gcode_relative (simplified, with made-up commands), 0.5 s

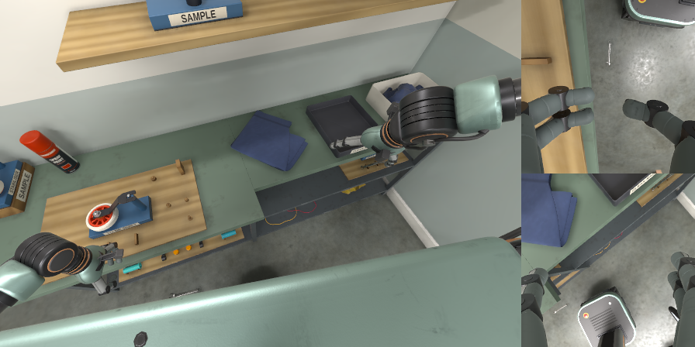R 420 -341 1126, 39 -11 -91, -43 -90 -7, 126, tips 0 -75 146, 12 74 147, -12 74 147. L 285 390 896, 0 0 -100, -100 -10 0, 26, tips 0 23 130, 12 -21 131, -12 -21 131. Base. Camera 126 -16 1574, 52 -9 -85, -17 -99 0

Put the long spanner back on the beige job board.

T1 G91 G1 X-1.7 Y1.8 Z1.2
T2 G91 G1 X-1.8 Y2.8 Z0.0 A-0.1 B-0.1 C0.0 S26.0
M100 (base) -95.3 78.2 -0.1
